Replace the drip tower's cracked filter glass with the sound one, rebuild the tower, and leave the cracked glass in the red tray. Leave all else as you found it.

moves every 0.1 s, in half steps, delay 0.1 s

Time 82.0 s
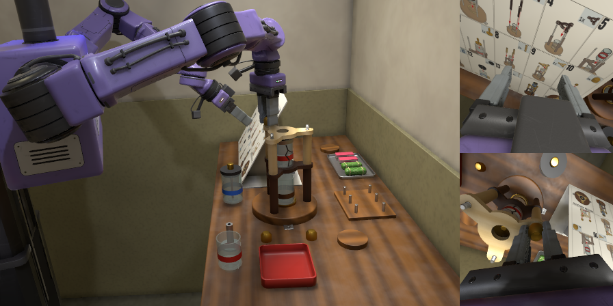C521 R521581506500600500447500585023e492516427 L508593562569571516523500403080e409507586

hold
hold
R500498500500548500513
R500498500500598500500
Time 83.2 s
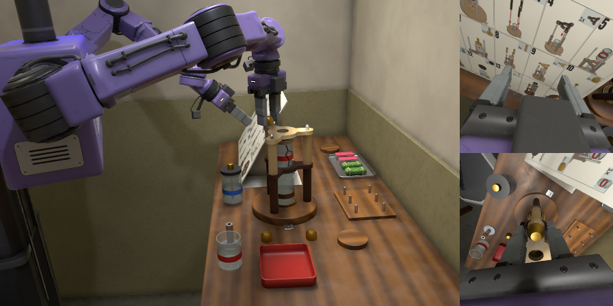C521 R521581506500600500584500554036e492517427 L508593562569571516523500403080e409507586

R500500500500664500500
R500498500500664500500
R500500500500664500500
R500500500500666500500
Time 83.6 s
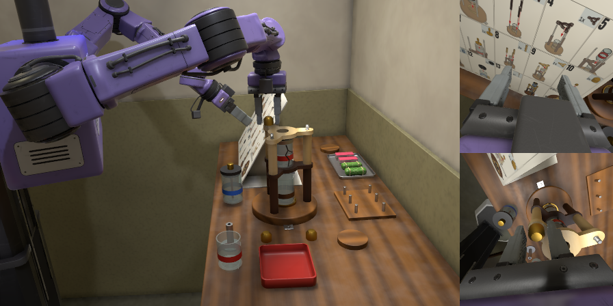C521 R521581506500600500595500470036e492518427 L508593562569571516523500403080e409507586

R500500500500666500500
R500500500500666500500
R500500500500664500500
R500500500500664500500
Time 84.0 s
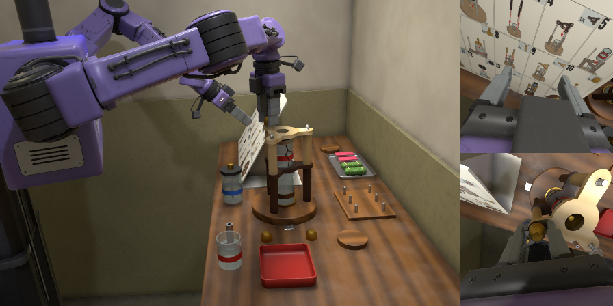C521 R521581506500600500537500407036e493519427 L508593562569571516523500403080e409507586

R498500499500664500500
R498500499500666500500
R501500498500666500500
R500500500499658502500
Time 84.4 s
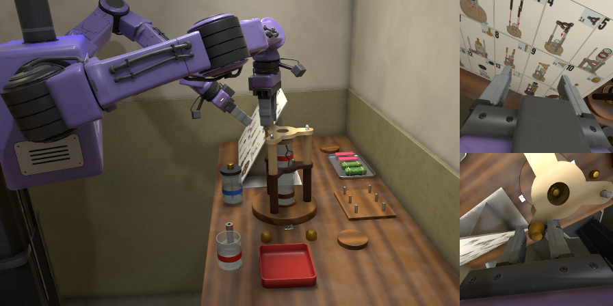C521 R521581506500600500452500412036e493521426 L508593562569571516523500403080e409507586

R500500500499616502500
R500500500500560500476
R500500500500480500500
R501498498500414500500
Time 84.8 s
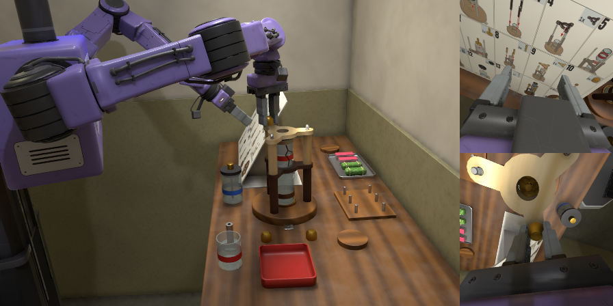C521 R521581506500600500412500453024e493522426 L508593562569571516523500403080e409507586

R501498498500368500500
R501498498500348500500
R501498498501340498500
R502498501501338498500
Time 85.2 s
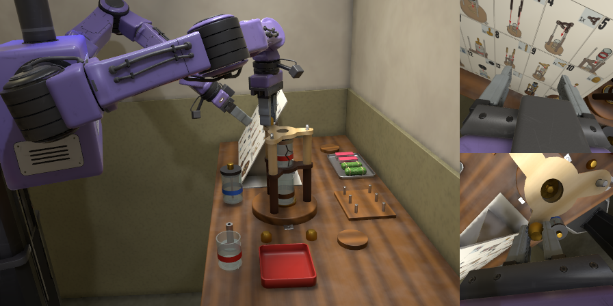C521 R521581506500600500458500409023e493521427 L508593562569571516523500403080e409507586

R502498501501338498500
R502498501501336498500
R502498501501336498500
R502498501501336498500
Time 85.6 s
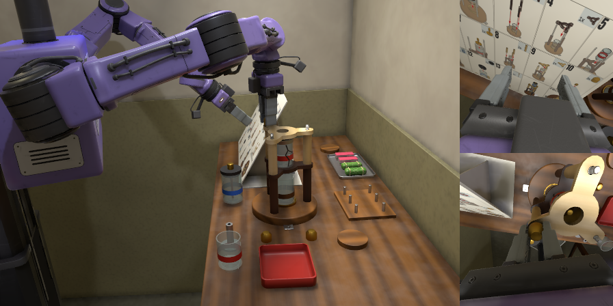C521 R521581505500600500542500409023e493519427 L508593562569571516523500403080e409507586

R502498501501336498500
R502498501502336501500
R500498503502336501500
R500498503502336501500
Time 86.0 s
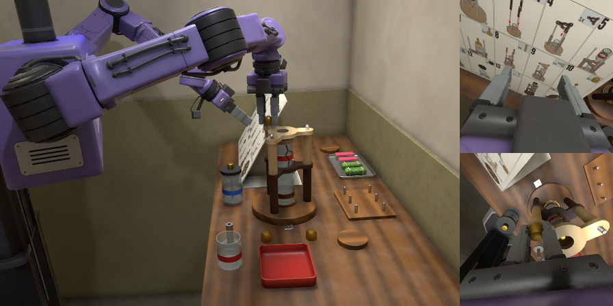C521 R521581505500600499597500474023e492518427 L508593562569571516523500403080e409507586

R500498503502336501500
R500498503502336501500
R500498503502336501500
R499498502502336501500
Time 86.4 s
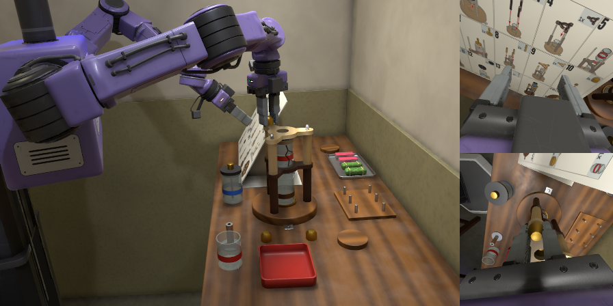C521 R521581505500600500575500566023e492517427 L508593562569571516523500403080e409507586

R499498502502336501500
R499498502502336501500
R499498502500336500500
R499498502500344500500
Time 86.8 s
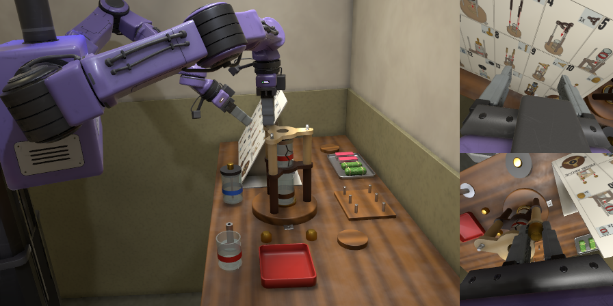C521 R521580506500600500508500600023e492516427 L508593562569571516523500403080e409507586

R500496500500384500500
R500494500500432500500
hold
R498496499
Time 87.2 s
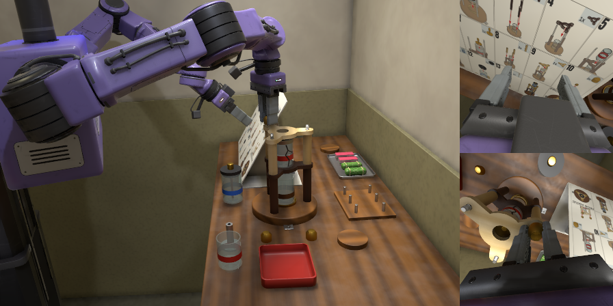C521 R521580506500600500451500587023e492516428 L508593562569571516523500403080e409507586

hold
hold
hold
R500482500
R497466498500504500500
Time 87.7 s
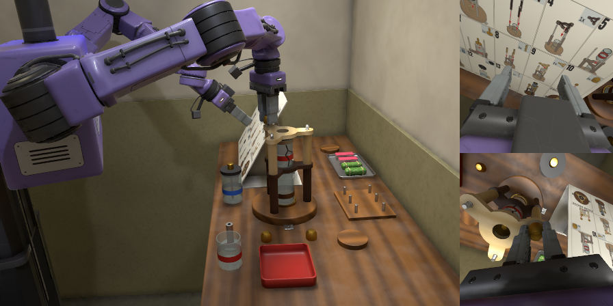C521 R521580506500600500449500586023e491516427 L508593562569571516523500403080e409507586

R480454477500524500500
R459458451500550500500
R433474416500584500500
R416498390499612502500
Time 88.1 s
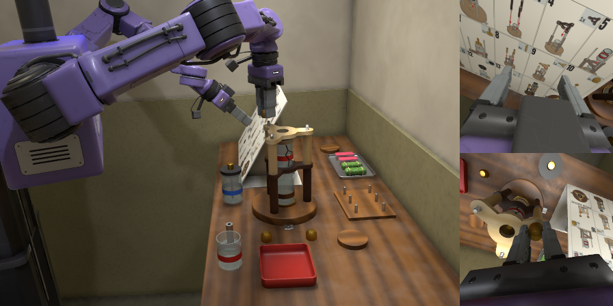C521 R519574503500600500457500590023e492512424 L508593562569571516523500403080e409507586

R413532387499630502500
R420566398499638502500 L502496497502498501500
R434602419499644502500 L507484490499484504500
R448632437499646502500 L513468483497464510500
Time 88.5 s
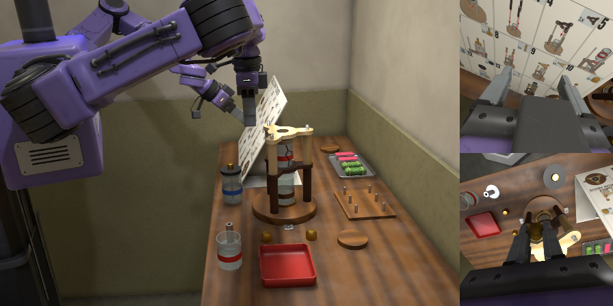C521 R506577487501600500518500598023e494510405 L508593561569571516523500403080e409507586

R458654450500646503500 L524440463492434517500e585434429
R466666456502646501500 L530416445489406521500
R469672458502644501500 L534396423480382525500
R469672461500642500500 L533384404475368526500
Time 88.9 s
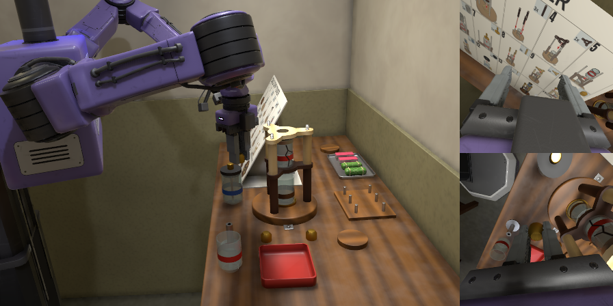C521 R499599479500600500582500557023e497521398 L511586558557576532549499413080e419499577

R471660465500630500500 L534378390467362523500
R475644471500612500500 L534382377462360516470
R483612482501576498500 L537400370458358508500
R490582490501544498500 L544424365456358501500
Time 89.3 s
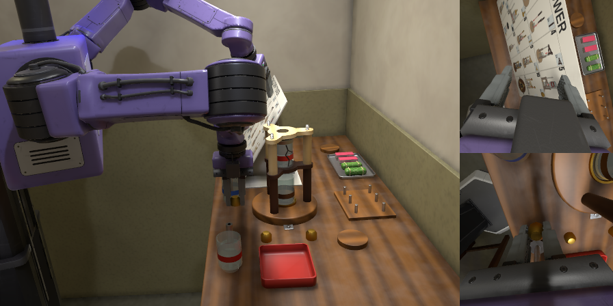C521 R495624473499600500599501490023e498536396 L517567545517586548595499468065e438491555

R495556496 L553458362458358493500
R498540499 L563492359460358487500
R498526499 L570528357464358478500
L576556359471358472500
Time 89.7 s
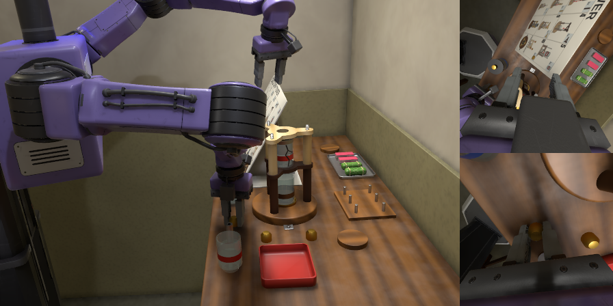C521 R494636472500600500596500471023e498544396 L525558523488595527591499542050e452498536

L576572364478362470500
L574576378483372469500
L563566402489394471500
L549550429493420477500
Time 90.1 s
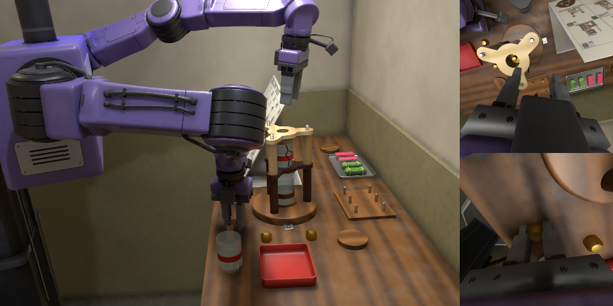C521 R494637472500600500596500471023e498544397 L537569499492600503531500595050e461516520

L533530460497450485500
hold
hold
L504502501
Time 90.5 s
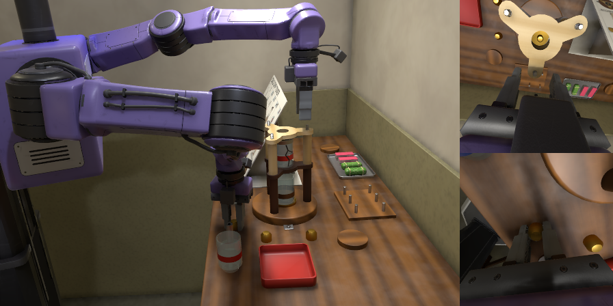C521 R494637472500600500596500471023e498544397 L542574492499600499504501600050e462520516

hold
L502500501501500498500
hold
hold
R500500500500500500519 L499514502
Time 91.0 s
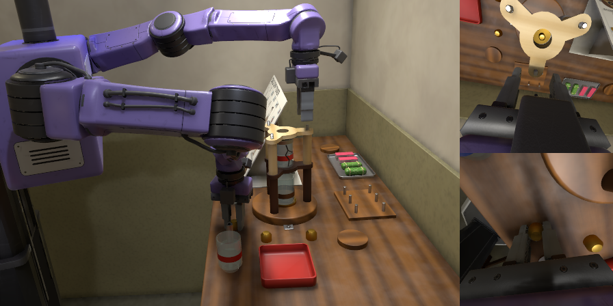C521 R494637472500600500596500471023e498544397 L542574492500600500503500600050e462520516

L499528502
L500542500
R500496500 L500546500
R500482500 L501544498
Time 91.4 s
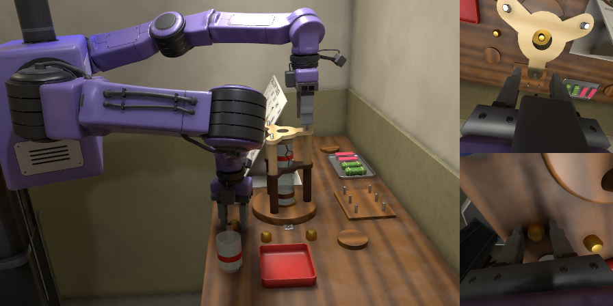C521 R494637472500600500596500471042e498544397 L542577492500600500503500600050e462521517

R500460500 L500536500
R499426502 L500524500
R501392498 L500512500500500500465
R505362484e496428456
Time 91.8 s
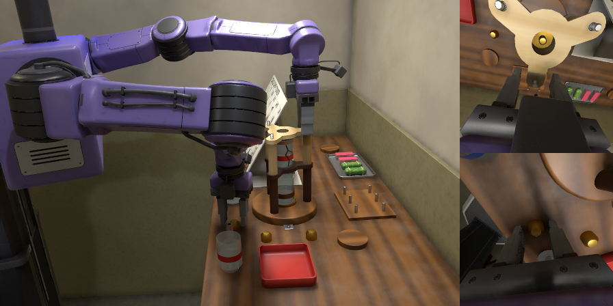C521 R494633472500600500596500471042e498542396 L542583492500600500503500600050e463524518

R514346463500506500500e488420437
R529362424499522502500e474432402
R543388385499540502500e458444371
R555420353499552502500e441468351
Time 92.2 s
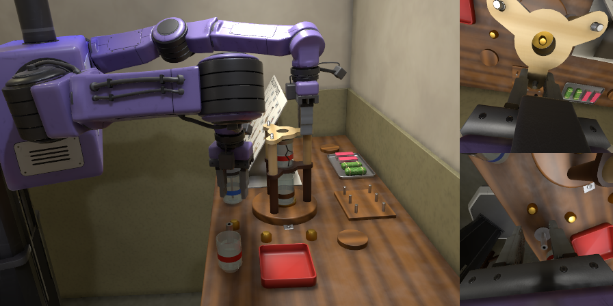C521 R496611467500600501595500468042e497530387 L542584492500600500503500600029e463524518

R560440337499556502500
R560454334499554502500
R555462343497552500500
R546472369497542500500
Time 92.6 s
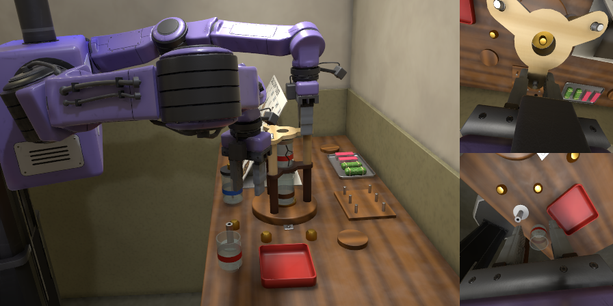C521 R504600444500600501583500444042e486526364 L542584492500600500503500600029e463524518

R533478402497532500500
R522488439499520502500
R512494469
hold
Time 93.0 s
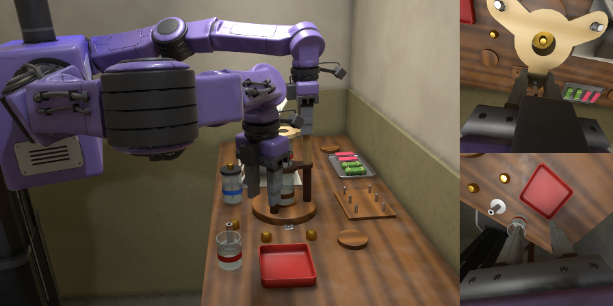C521 R510596427500600501570500429042e476527351 L542584492500600500503500600029e463524518

hold
hold
hold
R505488514498498499500 L498484499
R510474533498496499500 L499462502
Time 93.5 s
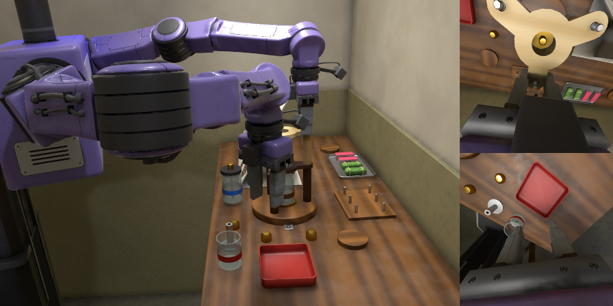C521 R511595425499600500569501427042e475527350 L542584492500600500503500600029e463524518

R517450563500492500500 L498426503
R522434593500488500500 L496402512
R528424618500486500500 L482398547
R532426636500484500526 L465412589
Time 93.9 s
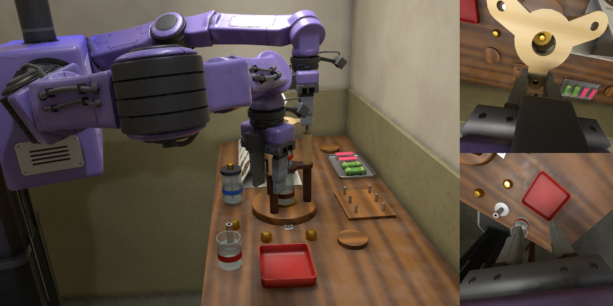C521 R513590432500600500571500430042e480523356 L542575492500600500503500600029e462520517

R535438651500482500500e566468631 L448440629
R536450664501482498500e559476646 L436464655e441420659
R536468669501482498500 L429484668e429438655
R538482670503482500500 L427492671
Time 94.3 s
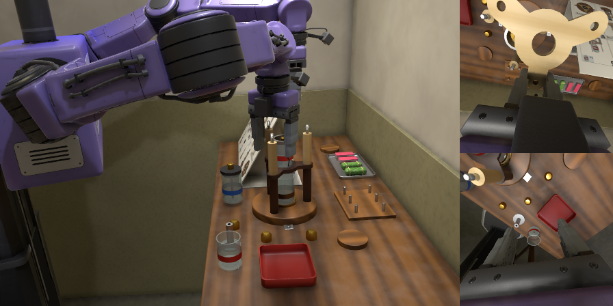C521 R519579454500600499577500436068e491517376 L537564508500600500503500600029e457508535

R538494663503482500500 L426496672
R537498652503484500500 L427498671
R531502624501488498500 L429500668
R522502595501490498500 L435500657
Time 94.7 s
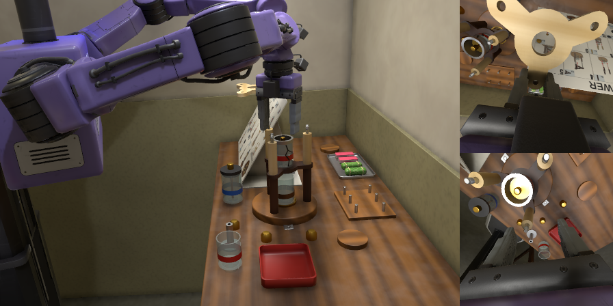C521 R525577479499600500583500444068e496516401 L526563534501600500503500600029e445501557

R513502558 L446500630
L457498598
L474498560
R504500501
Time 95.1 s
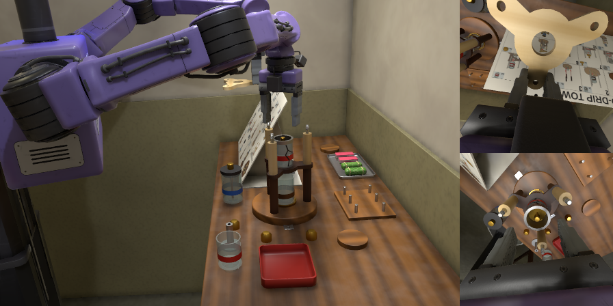C521 R528577492499600499585500447068e495517415 L517563556500600500503500600029e434501569

hold
hold
L499500502
hold
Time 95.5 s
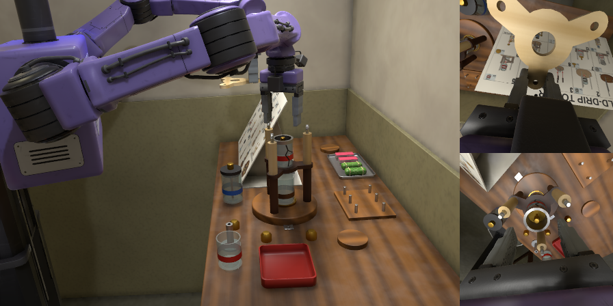C521 R528577492500600500585500448068e495517415 L515563560500600500503500600029e432501570

hold
R500514497
R500530497
R500546497
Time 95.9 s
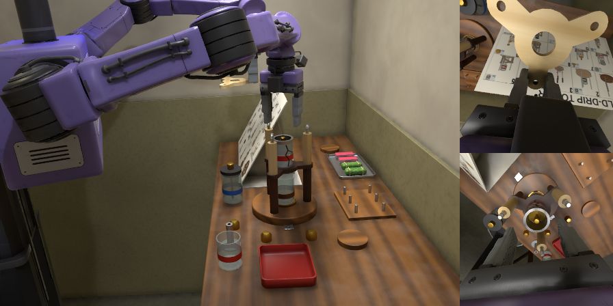C521 R528578492500600500585500448068e495518415 L515563560500600500503500600029e432501570

R500554500
R500552500
R500544500
hold
